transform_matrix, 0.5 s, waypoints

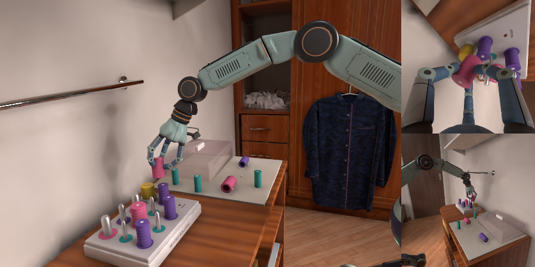R 698 176 174, 42 23 -88, -52 85 -3, 34, tips 0 -27 146, 17 10 143, -23 15 146. Base. Camera 223 850 486, 42 -87 -27, -91 -42 -7
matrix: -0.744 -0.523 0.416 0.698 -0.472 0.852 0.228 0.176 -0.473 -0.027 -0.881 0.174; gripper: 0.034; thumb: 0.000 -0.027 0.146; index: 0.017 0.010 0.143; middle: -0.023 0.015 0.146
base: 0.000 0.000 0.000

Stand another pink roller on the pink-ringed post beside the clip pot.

matrix: -0.517 -0.665 0.539 0.730 -0.673 0.704 0.224 0.247 -0.529 -0.247 -0.812 0.168; gripper: 0.021; thumb: 0.000 -0.023 0.146; index: 0.021 0.013 0.146; middle: -0.021 0.008 0.145
